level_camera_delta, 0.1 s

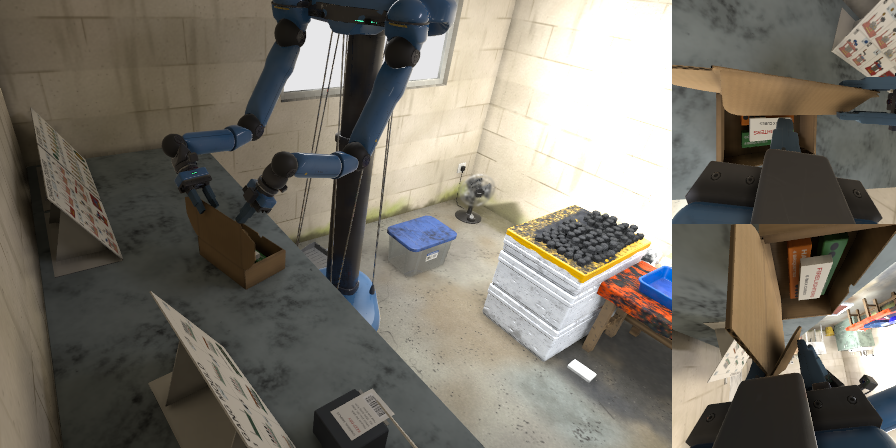R -343 694 1186, 55 64 -54, 65 7 76, 38. L -233 705 1147, -56 82 -3, -57 -37 73, 0. Base. Camera 1739, 4 52 85, 100 -8 0

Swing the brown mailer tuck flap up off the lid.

R499501499500500500490 L499500499500500500501 B500500500
